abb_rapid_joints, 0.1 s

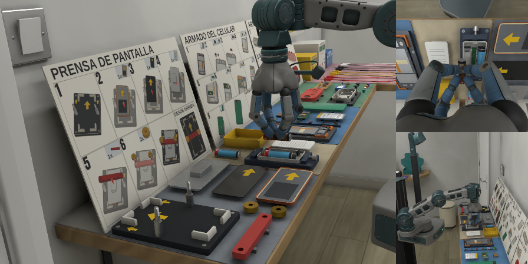R joints 98 -124 55 35 -62 90 20, 439 107 70, 0 0 -100, 37 93 0, 17, tips 0 -18 156, 18 0 156, 0 18 157, -17 0 157. Torso joints 516. Camera -220 836 379, 76 -58 -30, -62 -78 -8
MoveAbsJ [98.1,-124.1,55.0,35.2,-62.4,89.9,20.1], vmax, fine, tool0;
g_MoveTo 17.0;
Set_thumb [0.0,-17.8,155.8];
Set_index [17.8,0.0,156.3];
Set_middle [0.0,18.1,156.6];
Set_ring [-17.5,0.0,156.8];
Set_torso [515.8];

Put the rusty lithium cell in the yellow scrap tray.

MoveAbsJ [85.7,-111.0,54.2,35.8,-57.2,90.0,14.2], vmax, fine, tool0;
g_MoveTo 2.0;
Set_thumb [0.0,-6.8,150.9];
Set_index [-1.2,0.0,146.3];
Set_middle [0.0,-1.9,145.6];
Set_ring [2.5,0.0,145.8];
